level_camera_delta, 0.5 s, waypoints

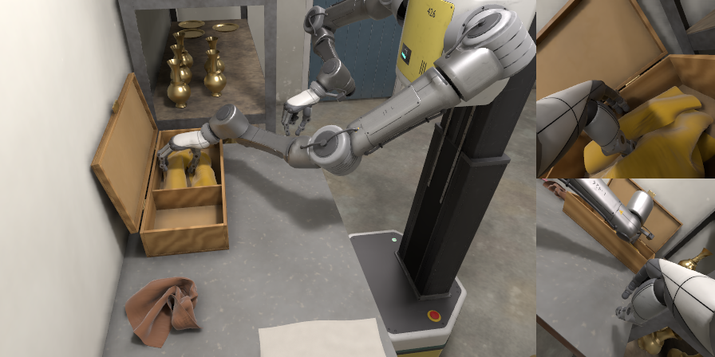R 81 670 1122, -17 98 -6, -94 -18 -29, 8, tips 16 33 134, 16 68 136, 7 47 80, -11 43 71. L -282 693 960, -34 94 -4, 93 34 12, 62, tips 12 -11 134, 25 -87 135, 7 -92 136, -11 -88 131. Base. Camera 742, 0 61 79, 100 0 0

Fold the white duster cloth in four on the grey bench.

R500500500500500500499t500500500i500500500m500500500r500500500 L529429491500499499493t501496500i500499500m499506499r500500500 B500500500
